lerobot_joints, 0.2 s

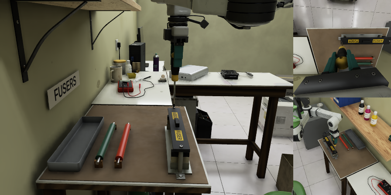R joints -65 81 87 127 -84 -98 -73, 655 16 253, 1 0 -100, -21 98 0, 31. Torso joints 423. Base. Camera 698 876 398, 7 -95 -31, -100 -7 0
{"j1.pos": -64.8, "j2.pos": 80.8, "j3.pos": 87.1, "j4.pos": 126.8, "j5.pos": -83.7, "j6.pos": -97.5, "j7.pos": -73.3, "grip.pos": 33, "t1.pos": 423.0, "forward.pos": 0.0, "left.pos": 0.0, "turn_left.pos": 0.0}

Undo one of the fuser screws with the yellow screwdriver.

{"j1.pos": -64.7, "j2.pos": 80.2, "j3.pos": 87.2, "j4.pos": 126.6, "j5.pos": -83.5, "j6.pos": -97.8, "j7.pos": -103.6, "grip.pos": 23, "t1.pos": 423.0, "forward.pos": 0.0, "left.pos": 0.0, "turn_left.pos": 0.0}
